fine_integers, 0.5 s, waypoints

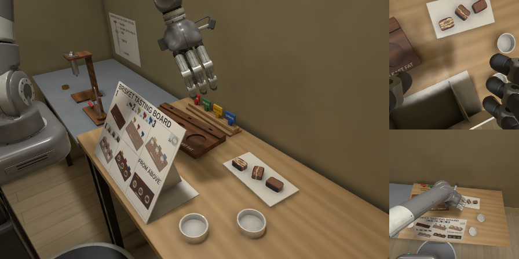R 516 -210 335, 18 -29 -94, -47 -87 18, 92, tips 0 -65 176, 30 51 178, 0 51 178, -30 51 178. Base. Camera 34 -770 651, 54 65 -54, 76 -65 -1
51559,-21023,33531,27974,-6660,3551,9204,0,-6466,17560,3034,5069,17797,0,5069,17798,-3034,5068,17798,0,0,0

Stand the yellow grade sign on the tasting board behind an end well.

57182,-17332,29753,29318,-470,3954,5232,0,-4391,17572,3034,2827,17806,0,2827,17806,-3034,2827,17807,-3,0,-1
